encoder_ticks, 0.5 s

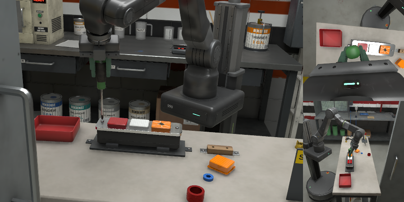R joints -7 43 61 -13 94 144, 598 -45 241, -30 -26 -92, -69 72 2, 32. Torso joints 527. Base. Camera 1318 695 546, -75 -56 -36, -62 79 5
1966,2541,2747,1905,3123,3690,32,527,0,0,2048

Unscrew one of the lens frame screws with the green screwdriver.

1973,2554,2738,1923,3131,3741,0,527,0,0,2048
